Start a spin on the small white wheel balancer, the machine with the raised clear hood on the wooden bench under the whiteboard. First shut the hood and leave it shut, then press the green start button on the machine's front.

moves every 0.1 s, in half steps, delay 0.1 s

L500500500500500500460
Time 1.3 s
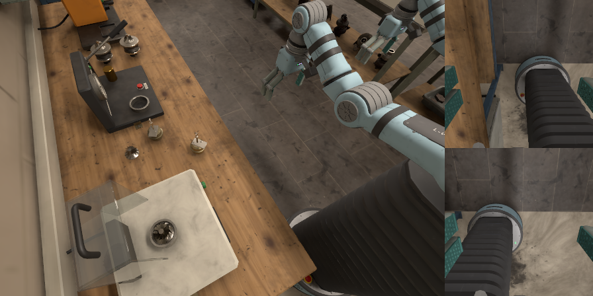C560 R641627426500600500588500547120e668588375 L547627376500600500588500547120e574588326

L490500497500500503460
L473500490498500506460
L448502479497500510460
L423502469495500516460
L409498461494500521460
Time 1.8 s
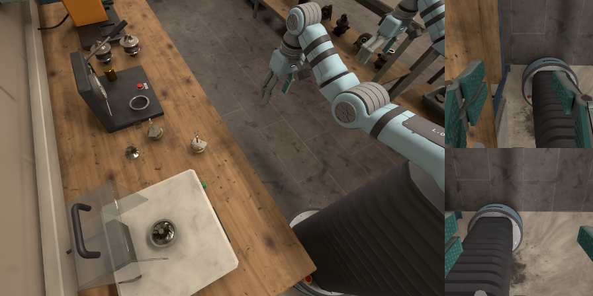C560 R641627426500600500588500547120e668588375 L539627373495600498588506547064e572588324

L402492454493500522474
L401488448493500522500
L405484446493502522500
L409478441495502524500
L413474437493500522500
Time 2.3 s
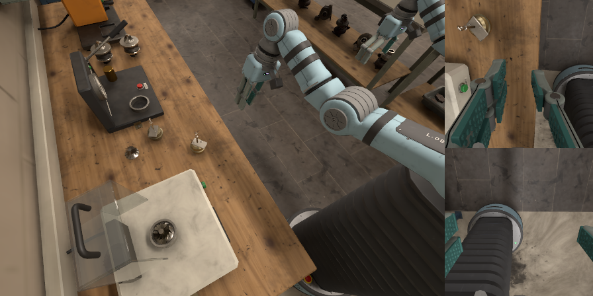C560 R641627426500600500588500547120e668588375 L514624360476597493586524545028e563586319

L417470435492500521500
L419468431490500523500
L424466428490500523500
L428464423492500521500
L435462421492498521500
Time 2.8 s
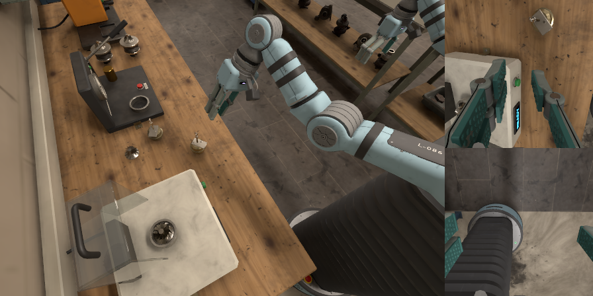C560 R641627426500600500588500547120e668588375 L492616342459590487580543543028e555588311

L438460416492498521500
L444460415490498520500
L449458411488496519500
L453458409487496520500
L456458409487496520500
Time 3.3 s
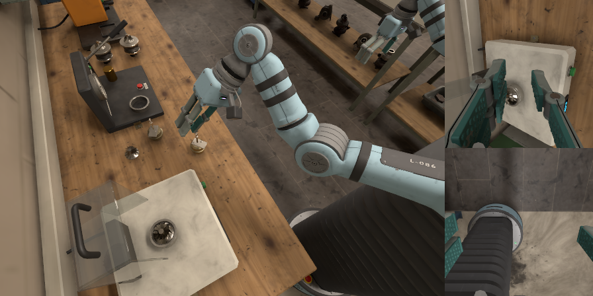C560 R641627426500600500588500547120e668588375 L477605319444580479570559540028e547592298

L461456408488496519500
L464454408488496519500
L467454408486498519500
L469452404486498519500
L471448406484496518500
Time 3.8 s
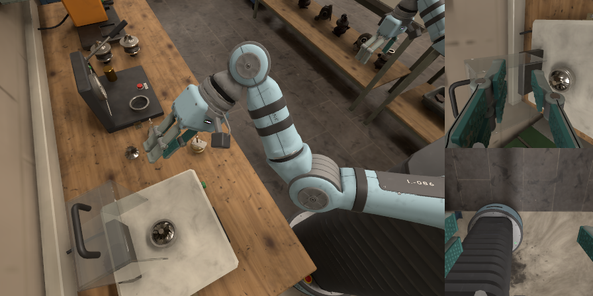C560 R641627426500600500588500547120e668588375 L467593295431566470557575533028e540593281

L473448407484496518500
L476450409485496516500
L477450415486496515500
L481456428489498512500
L487466448491498508500
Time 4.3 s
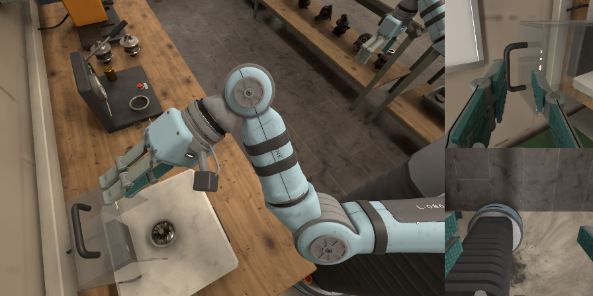C560 R641627426500600500588500547120e668588375 L460580271423551461544586524028e536589261

L494480471
L498492489
hold
hold
L500502500
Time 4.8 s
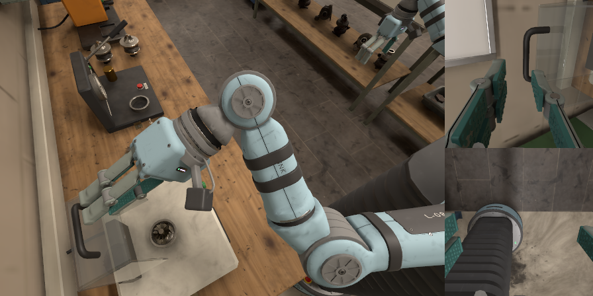C560 R641627426500600500588500547120e668588375 L458576265422547459542588522028e536586254

L489508494
L478518489
L470528483
L463532480
L462530481
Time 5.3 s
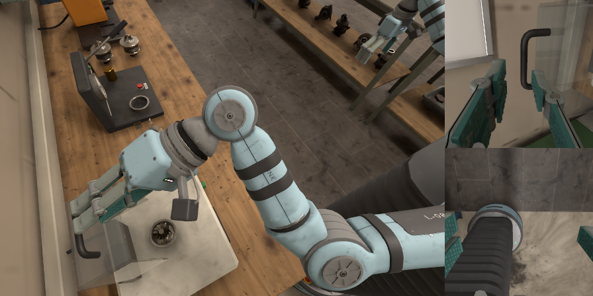C560 R641627426500600500588500547120e668588375 L453581262423547458542588522028e536586253

L466526482
L471520486
L477514488
L488508493
hold
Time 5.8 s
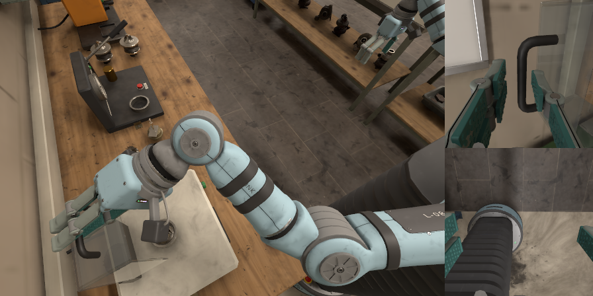C560 R641627426500600500588500547120e668588375 L445587258423548458542588522028e536586255

hold
hold
L500500500499500502472
hold
hold
hold
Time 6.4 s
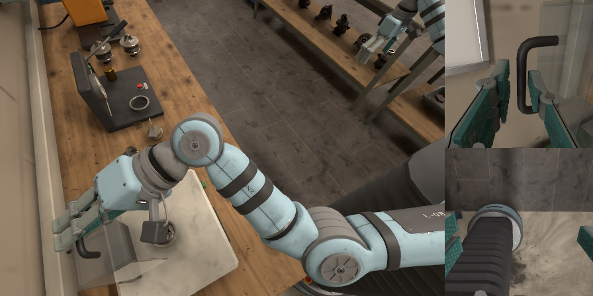C560 R641627426500600500588500547120e668588375 L444587258422547458542588522013e536586254

hold
hold
L503494500
L515496506498500506500
L534500518494500511500
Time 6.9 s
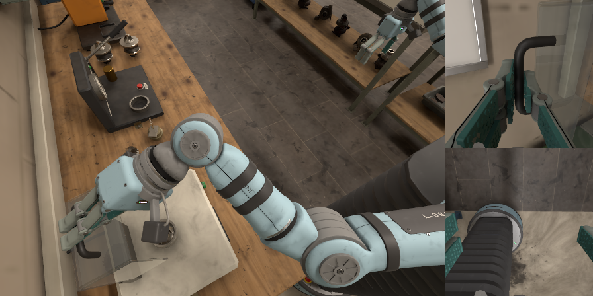C560 R641627426500600500588500547120e668588375 L445588258422547458541588522009e536586254

L560506530494500515500
L580516540491500516500
L585528544492500514500
L580536543494500511500
L577548541494500511500
